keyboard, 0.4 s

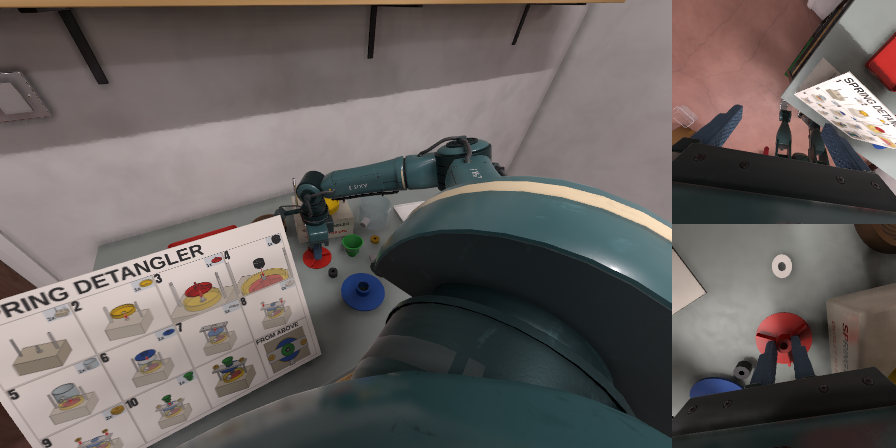R -53 524 479, 0 100 0, -23 0 97, 21. L -482 160 9, 0 100 0, 63 0 78, 110. Base. Head -51 41. Camera 550, 0 66 75, 100 0 0

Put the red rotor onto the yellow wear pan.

R> d1 r46 x6
